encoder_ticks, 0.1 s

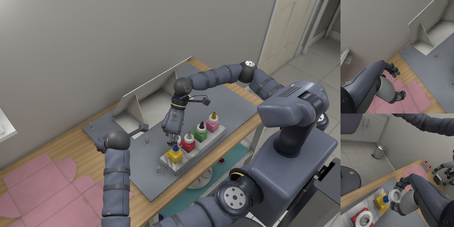R joints 92 13 -83 90 115 -69 -42, 422 104 1053, 1 0 -100, -45 89 -1, 33, tips 15 23 124, 23 70 125, 5 71 125, -11 42 56, -22 42 51. L joints 103 80 -83 117 81 -75 33, 493 348 1114, 1 0 -100, -100 10 -1, 48, tips 15 -15 125, 24 -78 126, 6 -78 125, -10 -41 66, -21 -39 59. Torso joints 697. Base. Camera -85 600 1985, 50 -45 -74, -67 -74 1
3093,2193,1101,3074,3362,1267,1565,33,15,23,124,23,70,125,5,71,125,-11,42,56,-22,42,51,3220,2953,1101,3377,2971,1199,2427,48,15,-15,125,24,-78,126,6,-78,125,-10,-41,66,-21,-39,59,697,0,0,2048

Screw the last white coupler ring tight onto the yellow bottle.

3086,2192,1101,3073,3366,1264,1557,18,17,50,116,22,57,121,5,57,120,-11,43,56,-22,41,50,3220,2953,1101,3379,2970,1198,2428,47,15,-15,125,24,-78,126,6,-79,126,-10,-41,66,-21,-39,59,697,0,0,2048
